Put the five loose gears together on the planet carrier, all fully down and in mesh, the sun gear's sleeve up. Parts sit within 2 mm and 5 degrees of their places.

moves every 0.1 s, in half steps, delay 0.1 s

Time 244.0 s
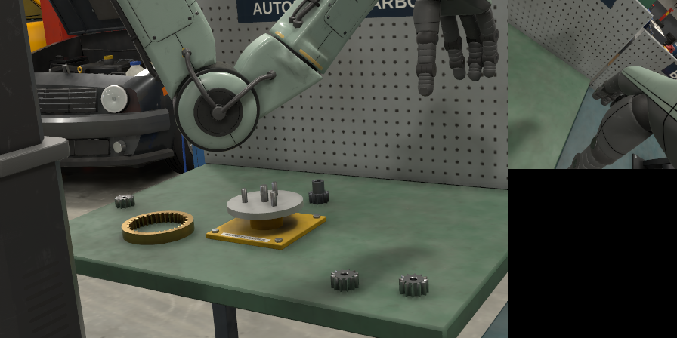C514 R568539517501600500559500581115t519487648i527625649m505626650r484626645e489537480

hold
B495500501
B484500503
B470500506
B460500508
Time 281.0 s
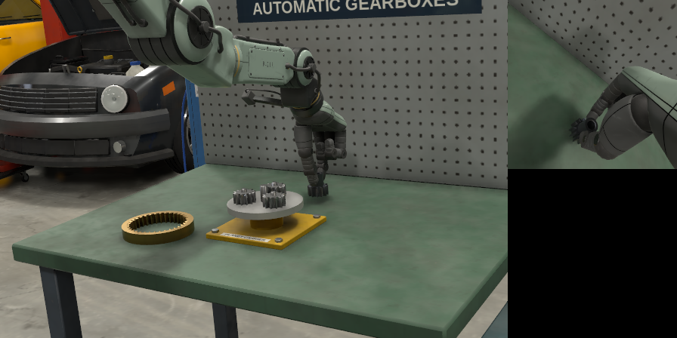C514 R527597614500600500550500587007t520537648i521573649m508553582r487549574e473516515

R478456472
R474458465500496500500m500500497r500501497
R468460455500494500500
R462462446498494501500m500501498r500501497
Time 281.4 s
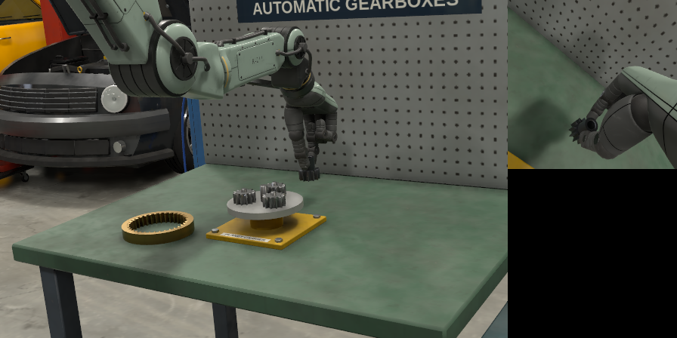C514 R521586606501600500546499589007t520537648i521573649m508553578r487550570e466528502

R457462437499494503500
R449466429499492503500
R445474425498492501500
R448482426498492501500
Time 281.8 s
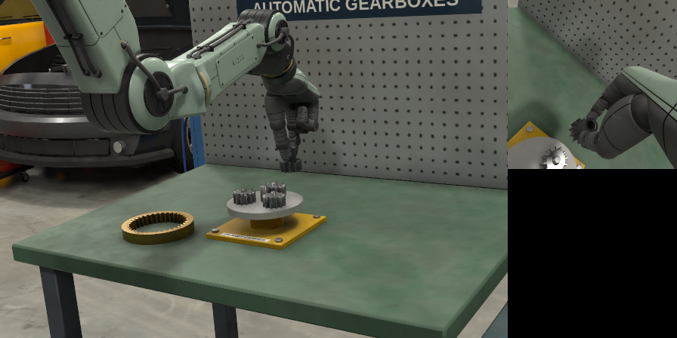C514 R512578594500600501542499591007t520537648i521573649m508554576r487551567e460534491

R454494436498490501500
R464504450499492503500
R478514470499494503500
R492518486498496501500
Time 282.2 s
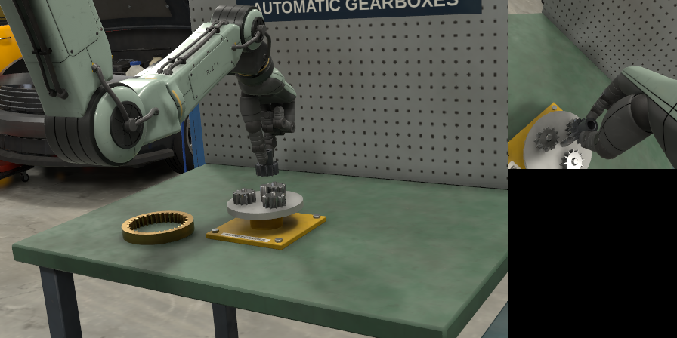C514 R502576580501600501536499593007t520537648i521573649m508554576r487551567e452540478

R499514496
hold
hold
hold
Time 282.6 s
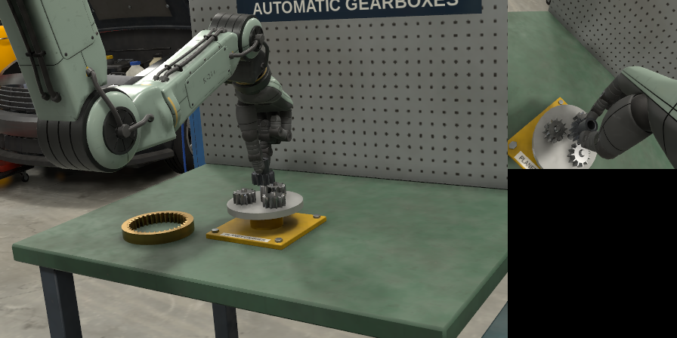C514 R501579578500600500535500594007t520537648i521573649m508554576r487551567e451540476

R499502503501496502500
R499508503501494502500
R501512502
R501514502
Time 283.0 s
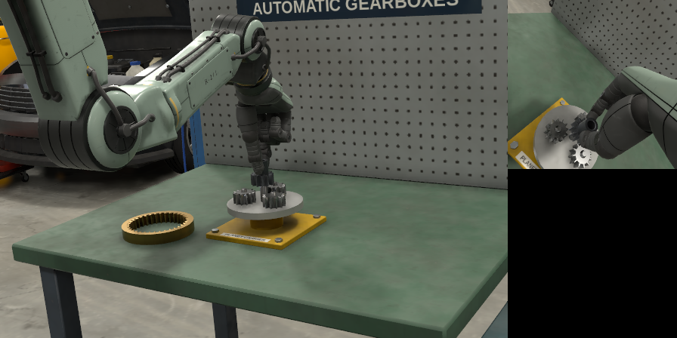C514 R500581578499600500532500595007t520537648i521573649m508554576r487551567e451540477

R500514500
R497514499
R500520500
R500524500
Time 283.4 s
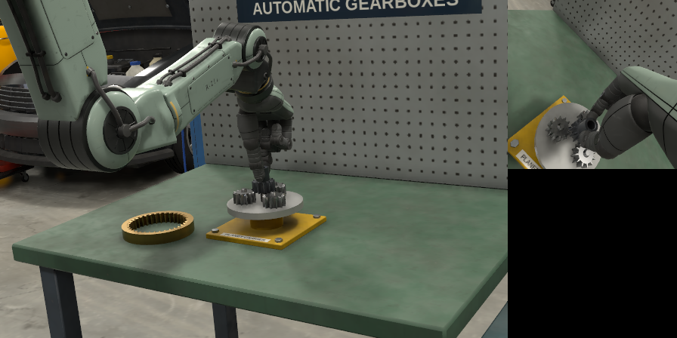C514 R500584578499600500532500595007t520537648i521573649m508554576r487551567e451540476

R500518500
R500510500
R500506500
hold
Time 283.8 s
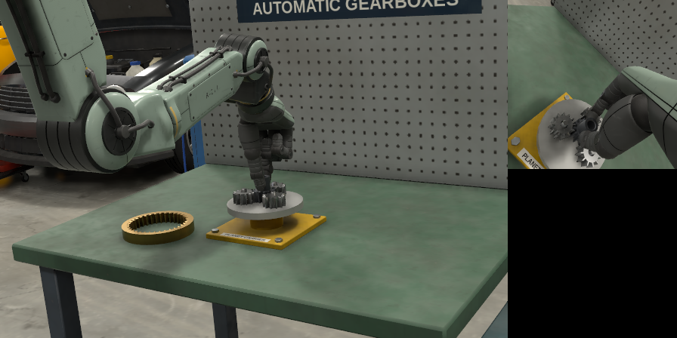C514 R500588578499600500532500595007t520537648i521573649m508554576r487551567e451540476

hold
Rt502512497i501489497r500501500
Rt501504499i501496499
Rt500499500i500501500r500499500
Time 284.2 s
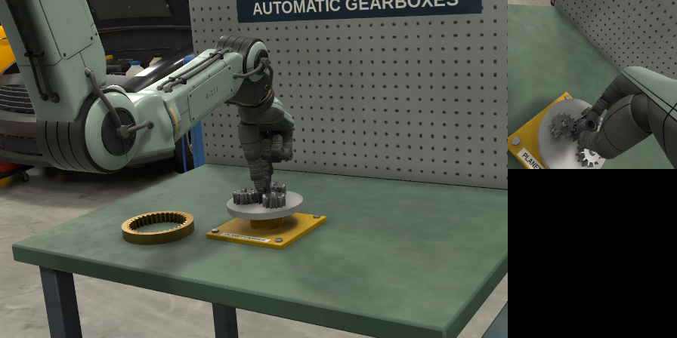C514 R500588578499600500532500595008t520536648i521573650m508554576r487551567e451540476

Rr500499500
Rt500499500i500501500
hold
Rt500497500i499503500
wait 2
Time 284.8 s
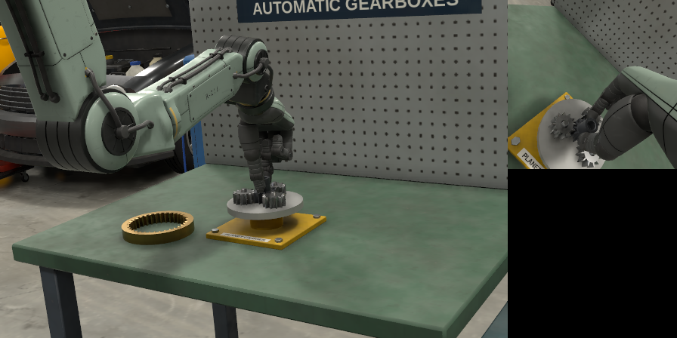C514 R500588578499600500532500595014t519533648i521577650m508554576r487550567e451540476

Ri500502500m500499505r500499505
R500496500t500499500i500503500r500499506
R500478500t500496500i499506500m500497506r500500508
R492460501499498498500t500492500i499509500m500500507r500499507
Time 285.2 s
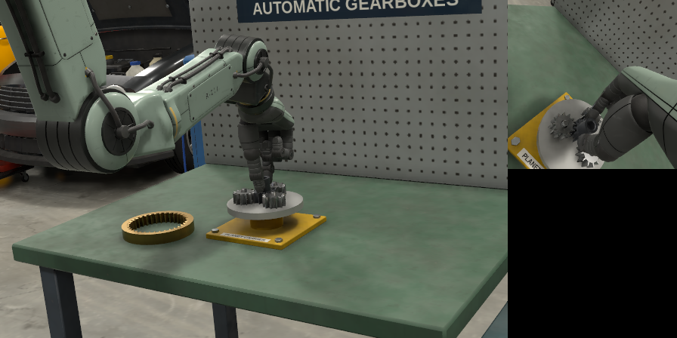C514 R500587578499600500532500595015t519532648i521580650m508552581r487549572e451540476

R459472505499494498500t500489500i499511500r500499506
R423498510498492501500t500488500i499512500m500501505
R402520512498490501500t500488500i499511500
R400532513500490500500t500488500i500511500m500500503
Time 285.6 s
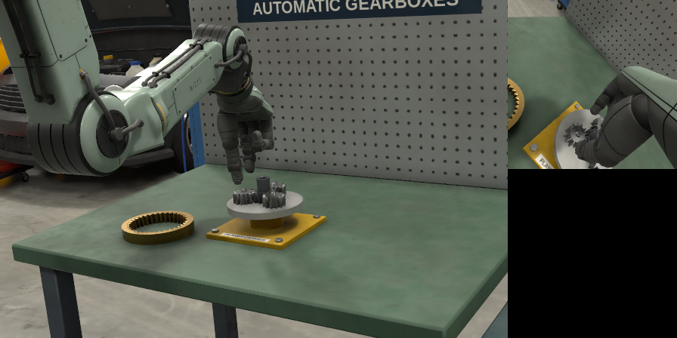C514 R489583580500600500528500596034t519519648i519593650m508552587r487548579e448541475

R402542512501490502500t500488500i500511500
R404542513501490502500t500488500i500512500
R406544512500490500500t500489500i500511500
R413542512501490502500t500490500i500510500
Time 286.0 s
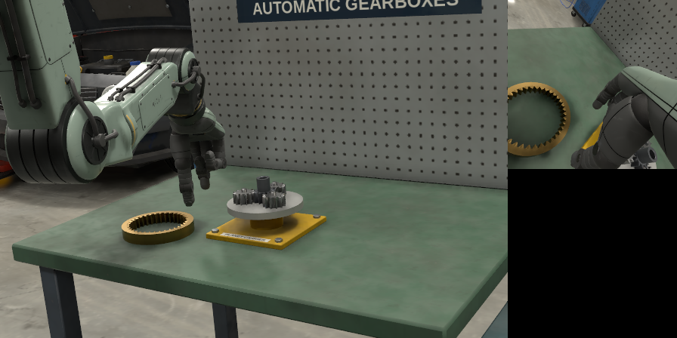C514 R464594583501600499519501598058t519503648i519609650m508552590r487548579e441542470

R424536510501490502500
R439530508501492502500
R459522505501492502500
R474514504501490502500
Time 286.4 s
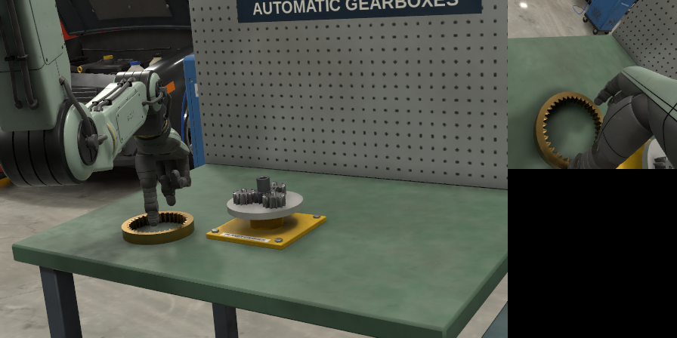C514 R451600585500600499514501599068t519497648i519615650m508552590r487548579e440542470

R487506501
hold
hold
hold
Rt500499500i501503499m500500501
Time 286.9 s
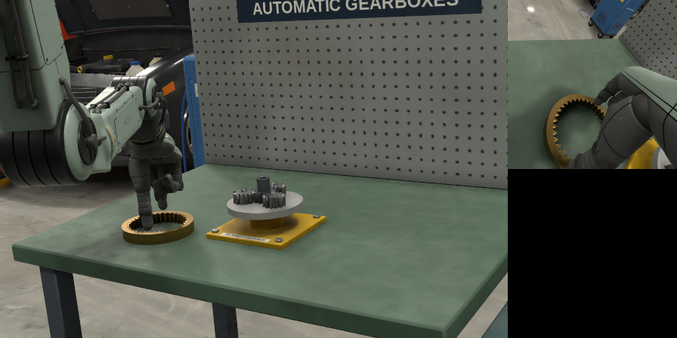C514 R449601585500600499510501599068t519497648i519615650m508552590r487548579e439542470

Rt500489498i502513495m499503512r499500507
Rt500475492i505527487m497531538r498512534
Rt501466483i507535480m497571542r496557555
Rt504470480i506524484m498593525r498599538
Rt500483485i503512490r499588513
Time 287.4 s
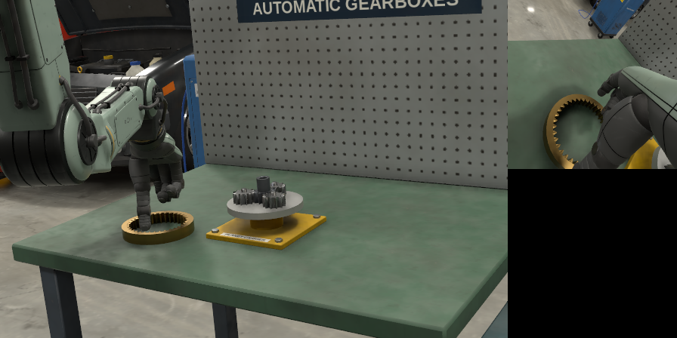C514 R449601585500600499510501599115t519474642i524640638m505579627r485560614e439542470

Rt499493491i501506494r500557488
Rm501515493
Rt499499499r500510494
R500504500t500503502i500495504m500499503r500498504
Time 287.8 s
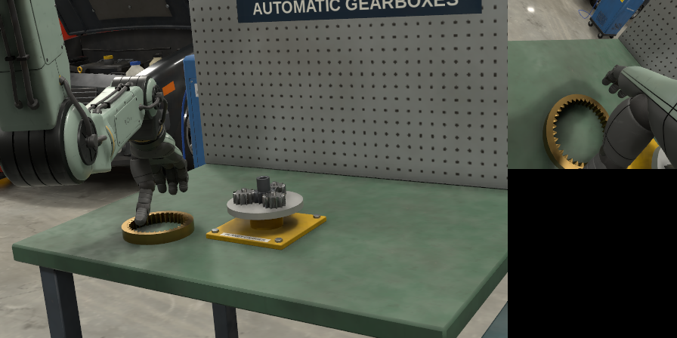C514 R449601585500600499510501599115t520457626i527655627m505650630r484652625e439542470

R500514500t500507506i500491508m500492508r500492508
R500522500t500510510i500488511m500489511r500489510
R500528500t500510509i500496504m500496504r500495504
R500528500t500504504i500496503m500496503r500497503
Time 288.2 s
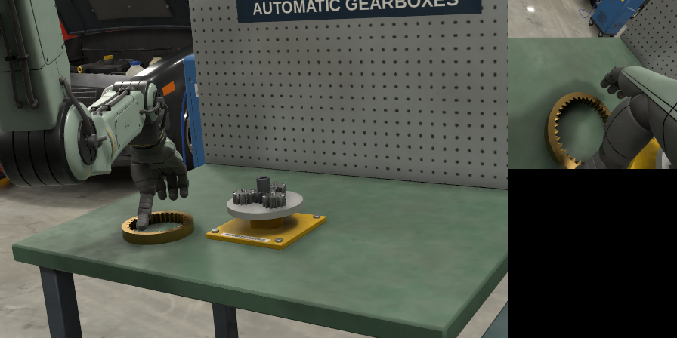C514 R449604585500600499510501599115t519462631i527647634m505647635r484647631e439542470

R500522500t500502501i500498501
R500512500t500501500i500498502
R500504500t500502501m500499501
Rt500499500i500499500
